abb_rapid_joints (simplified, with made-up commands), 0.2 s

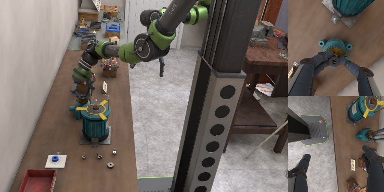R joints -23 -50 141 16 -110 25, 152 -163 1040, 28 11 -95, 96 -4 28, 126, tips 0 -75 146, 12 74 147, -12 74 147. L joints -52 23 52 -41 -74 -86, 450 -145 902, 0 0 -100, 87 50 0, 15, tips 0 16 145, 12 -15 146, -12 -17 146. Torso joints 835. Base. Camera 388 1026 1607, -17 -85 -51, -99 14 9
T_ROB_R: MoveAbsJ [-22.6,-49.6,140.6,15.8,-109.9,24.7], v10, fine, tool0;
T_ROB_R: g_MoveTo 126.1;
T_ROB_R: Set_thumb [0.0,-74.9,145.6];
T_ROB_R: Set_index [11.5,73.7,146.7];
T_ROB_R: Set_middle [-11.5,73.7,146.7];
T_ROB_L: MoveAbsJ [-52.4,23.2,52.4,-41.5,-74.0,-86.5], v10, fine, tool0;
T_ROB_L: g_MoveTo 14.9;
T_ROB_L: Set_thumb [0.0,15.7,144.9];
T_ROB_L: Set_index [11.5,-15.3,146.3];
T_ROB_L: Set_middle [-11.5,-17.2,146.1];
Set_torso [834.7];
Set_base [0.0,0.0,0.0];

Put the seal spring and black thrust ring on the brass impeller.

T_ROB_R: Set_index [11.5,73.6,146.7];
T_ROB_R: Set_middle [-11.5,73.6,146.7];
T_ROB_L: g_MoveTo 24.3;
T_ROB_L: Set_thumb [0.0,21.7,144.9];
T_ROB_L: Set_index [11.5,-21.4,146.3];
T_ROB_L: Set_middle [-11.5,-22.7,146.1];
Set_base [0.2,0.0,0.0];
